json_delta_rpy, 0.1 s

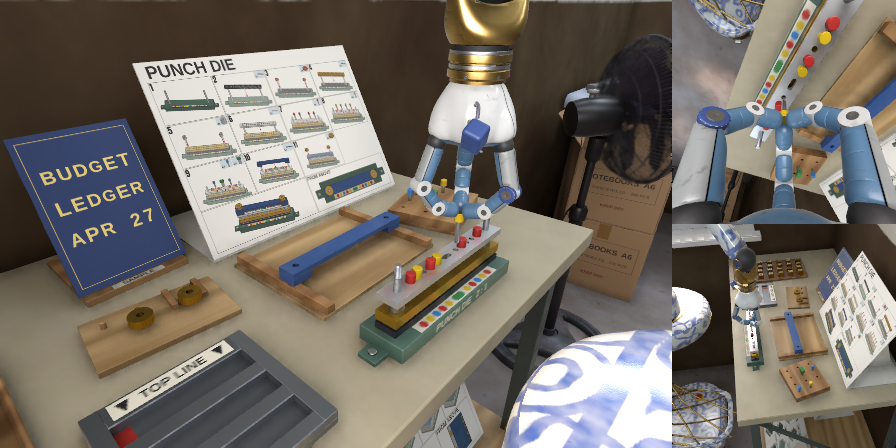R 386 -111 913, 0 0 -100, 100 3 0, 5, tips 0 -11 133, 10 6 132, -8 5 132. Base. Camera 158 301 1126, 65 -61 -44, -69 -72 -2

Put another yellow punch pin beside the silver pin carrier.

{"arm": {"position": {"x": -0.5, "y": -0.1, "z": -2.2}, "grip": 0.00}}
